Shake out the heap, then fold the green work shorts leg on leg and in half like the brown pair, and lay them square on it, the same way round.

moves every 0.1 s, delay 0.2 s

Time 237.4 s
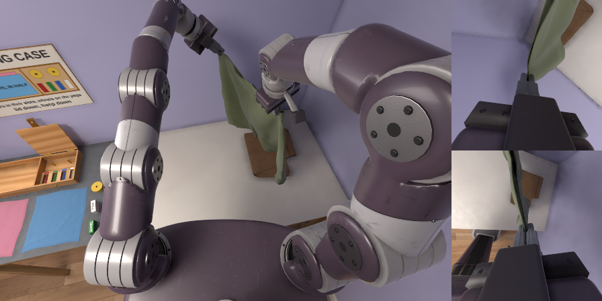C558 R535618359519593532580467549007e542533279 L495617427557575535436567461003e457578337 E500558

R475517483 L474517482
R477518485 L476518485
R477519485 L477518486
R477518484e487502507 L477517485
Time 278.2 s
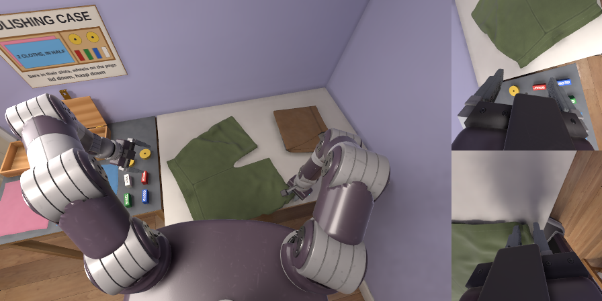C558 R580745341501600500560499420028e574618327 L418693363543587526477538411094e412582320 E500558

R502480499500500501540
R504470501500500500540
R505464504500501500528
R509463513500503501500
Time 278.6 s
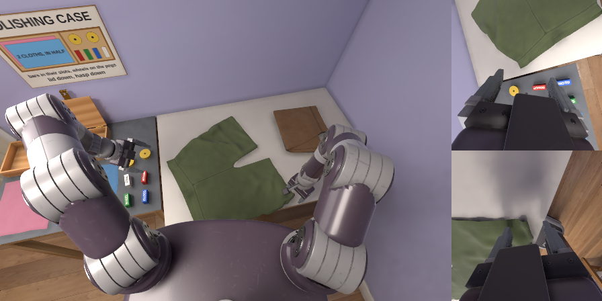C558 R580737341500600500560500420075e574611327 L418693363543587526477538411094e412582320 E500558

R512465520500504501500
R513467524500505500500
R514468526500505500500
R514467526500505500500
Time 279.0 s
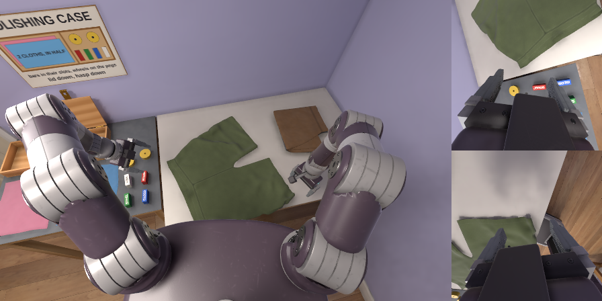C558 R584723347500600500556501417094e575601326 L418693363543586526477538411094e413582320 E500558

R514467526500505500500
R513468525499505500500
R513468524500505500500
R511474520500504500500
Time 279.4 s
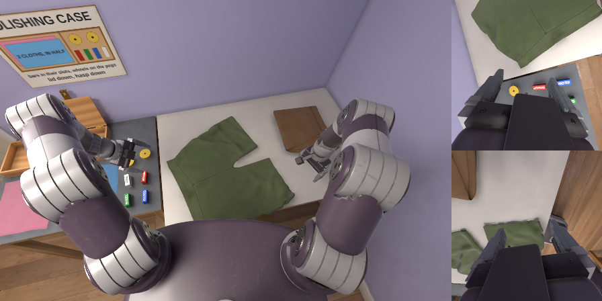C558 R591708360500600500549500413094e576590327 L418693363543586526477538411094e412582320 E500558

R508482514
R504491507500501500500
R501496501
hold
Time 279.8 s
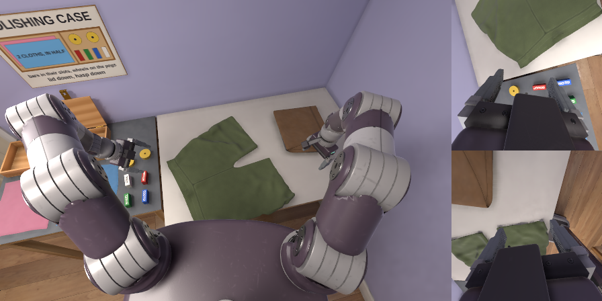C558 R594700367500600500545500411094e576587327 L418693363543587526477538411094e412582320 E500558

hold
B500499501
R500500499 B502492506
B506479515
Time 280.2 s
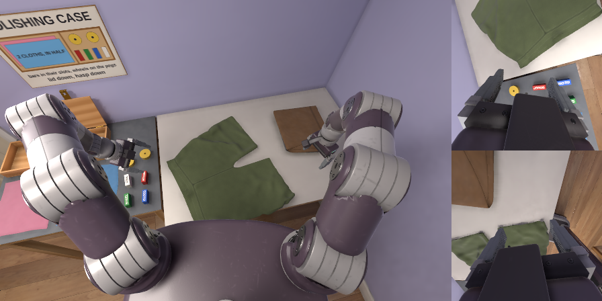C558 R594699367500600500545500411094e576587327 L418693363543586526477538411094e413582320 E500558

B510466524
B513455532
B515447538
B516444540
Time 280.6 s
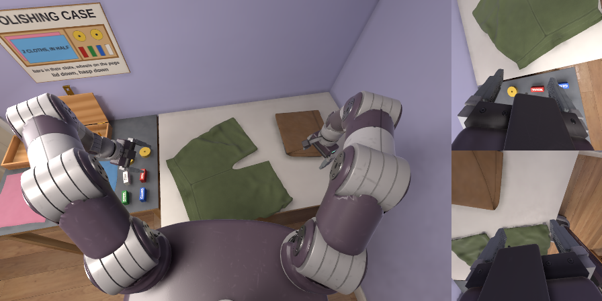C558 R596699367500600500545500411094e579588328 L419693363543586526477539411094e415582321 E500558

B516447538
B514455533
B510465526
B506478516
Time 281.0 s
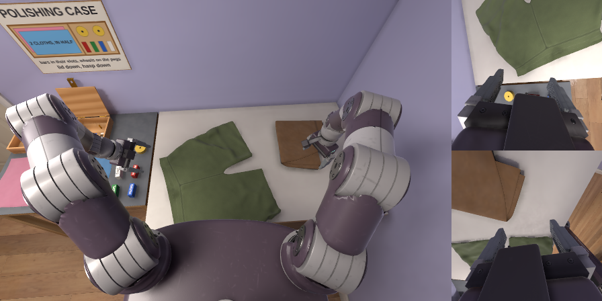C558 R593700367499600500545500411094e574587327 L417693363542587526477538411094e411582320 E500558

B504491507
B509498507
B519498514
B532497522
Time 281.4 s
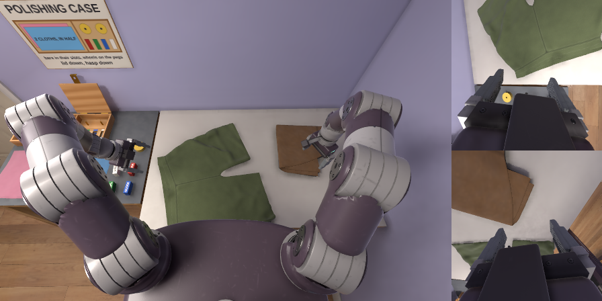C558 R593700367500600500545500411094e574587326 L416693362543587526477538411094e411582320 E500558

B542495529
B550494534
B553494536
B554495537
